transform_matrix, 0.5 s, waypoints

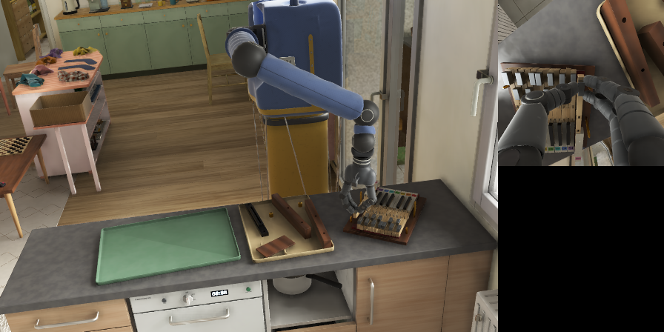R 760 125 102, -2 -7 -100, -51 -86 7, 4, tips 0 -14 175, 15 13 177, -15 14 177. Base. Camera 2379 -223 1131, -89 -1 -45, 3 100 -8
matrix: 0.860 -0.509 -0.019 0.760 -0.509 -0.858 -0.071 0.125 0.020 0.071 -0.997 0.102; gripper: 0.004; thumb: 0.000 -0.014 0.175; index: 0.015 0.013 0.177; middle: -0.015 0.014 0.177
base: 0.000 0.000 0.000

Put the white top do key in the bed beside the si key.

matrix: 0.858 -0.513 0.021 0.758 -0.509 -0.856 -0.091 0.127 0.065 0.068 -0.996 0.083; gripper: 0.000; thumb: 0.000 0.012 0.162; index: 0.015 -0.009 0.167; middle: -0.015 -0.007 0.167
